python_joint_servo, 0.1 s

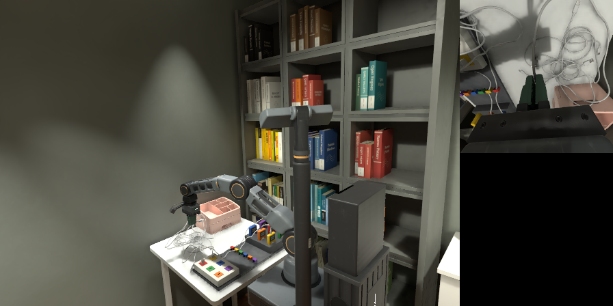R joints -13 48 56 0 75 -78, 637 138 161, 1 0 -100, 100 3 1, 3. Torso joints 401. Base. Camera -495 832 762, 74 -65 -18, -67 -74 -6
arm.servo_j([-0.235, 0.840, 0.981, 0.001, 1.315, -1.367])
arm.gripper.move(0.003)
torso.move(0.401)
base.move(0.000, 0.000, 0.000)

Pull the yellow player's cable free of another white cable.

arm.servo_j([-0.226, 0.867, 0.753, 0.000, 1.471, -1.366])
arm.gripper.move(0.001)
